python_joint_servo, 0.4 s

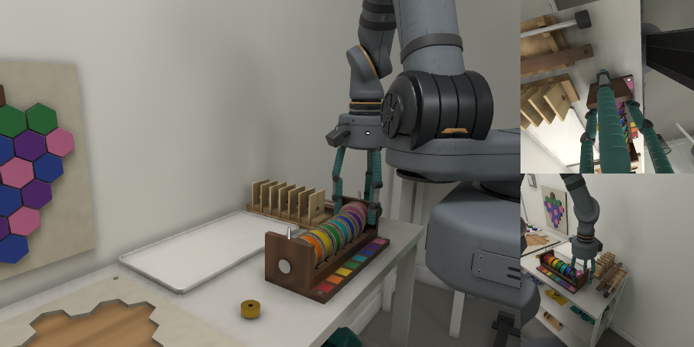R joints -42 90 16 136 -8 33 3, 345 -82 58, 0 0 -100, -87 -50 0, 68. Torso joints 736. Base. Camera 53 609 308, 61 -76 -23, -78 -63 0
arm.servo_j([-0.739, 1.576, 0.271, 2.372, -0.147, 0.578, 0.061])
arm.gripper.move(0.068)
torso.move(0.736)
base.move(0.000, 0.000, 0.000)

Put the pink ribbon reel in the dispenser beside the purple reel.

arm.servo_j([-0.746, 1.584, 0.306, 2.386, -0.129, 0.517, 0.075])
arm.gripper.move(0.064)
